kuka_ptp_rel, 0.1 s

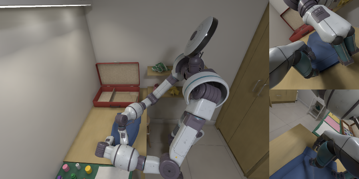R joints 41 5 -55 85 52 -77 -42, 523 222 44, 1 -8 -100, -13 99 -8, 43, tips 22 26 153, 30 89 154, 6 89 154. L joints 32 32 -21 80 79 -81 -72, 642 237 44, 0 -12 -99, -13 98 -12, 43, tips 21 -26 153, 30 -89 154, 6 -89 155. Torso joints 568. Base. Camera 337 835 1056, 11 -82 -56, -99 -9 -6

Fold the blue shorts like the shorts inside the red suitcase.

R: PTP_REL {A1 -0.23, A2 -0.02, A3 -0.12, A4 -0.37, A5 -0.12, A6 0.43, A7 -0.30}
R: GRIP(43.0)
L: PTP_REL {A1 -0.08, A2 -0.15, A3 -0.08, A4 -0.44, A5 -0.08, A6 0.24, A7 -0.42}
L: GRIP(42.6)
